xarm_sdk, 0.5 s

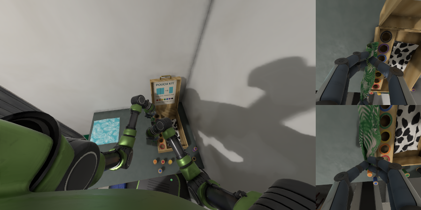R 352 107 174, 0 0 -100, 35 -94 0, 0, tips 0 -8 145, 12 6 145, -12 6 145. L 532 174 175, 0 0 -100, 35 -94 0, 0, tips 0 9 145, 12 -6 145, -12 -6 145. Base. Camera 104 16 976, 56 12 -82, 22 -98 0
right.set_servo_cartesian([351.8, 106.9, 173.6, -179.9, 0.0, 20.4])
right.set_gripper_position(0)
right.move_thumb(0.0, -8.0, 145.2)
right.move_index(11.5, 6.4, 145.4)
right.move_middle(-11.5, 6.0, 145.2)
left.set_servo_cartesian([532.4, 174.2, 174.6, 179.9, 0.0, 20.6])
left.set_gripper_position(0)
left.move_thumb(0.0, 8.6, 144.8)
left.move_index(11.5, -6.5, 145.2)
left.move_middle(-11.5, -6.4, 144.8)
base.move(0.0, 0.0, 0.0)

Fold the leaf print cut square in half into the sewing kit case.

right.set_servo_cartesian([352.0, 106.3, 173.9, -179.8, 0.0, 20.4])
right.move_thumb(0.0, -5.9, 144.4)
right.move_index(11.5, 4.0, 144.7)
right.move_middle(-11.5, 4.5, 144.6)
left.set_servo_cartesian([532.5, 174.3, 174.6, 179.9, 0.0, 20.6])
left.move_thumb(0.0, 6.4, 144.0)
left.move_index(11.5, -4.8, 143.7)
left.move_middle(-11.5, -4.4, 144.0)
